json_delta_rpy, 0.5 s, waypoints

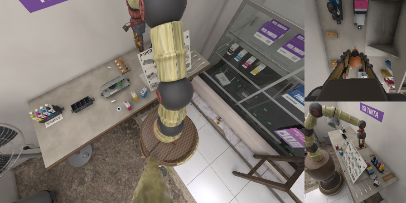R 548 -308 1054, 0 0 -100, -98 18 0, 32. Base. Camera 9 127 1649, 27 -28 -92, -73 -69 -1

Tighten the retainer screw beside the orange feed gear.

{"arm": {"position": {"x": -1.3, "y": 38.8, "z": 65.7}, "rotation": {"roll": 0.4, "pitch": 0.4, "yaw": 61.9}, "grip": 0.17}, "base": {"forward": -0.1, "left": 0.1, "turn_left": 0.0}}
